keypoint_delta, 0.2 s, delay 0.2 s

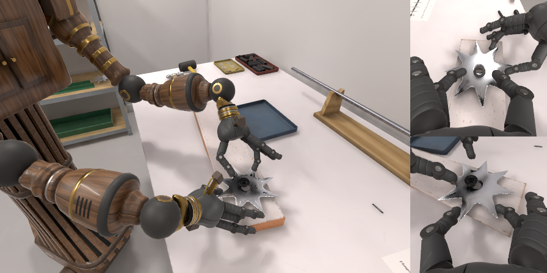R 45 516 370, 61 57 54, 67 -2 -74, 64, tips 0 -43 145, 23 88 140, 0 39 146, -23 88 140. L 88 473 448, 21 66 -73, -97 6 -23, 48, tips 0 35 145, 23 -100 132, 0 -31 146, -23 -102 130. Camera 571, -2 62 78, 100 4 0

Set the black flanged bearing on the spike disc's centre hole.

R499500499493500507505500494t500495500i500500500m500505500r500500500 L485453558504499502495499499t500498500i500496496m500500500r500500500
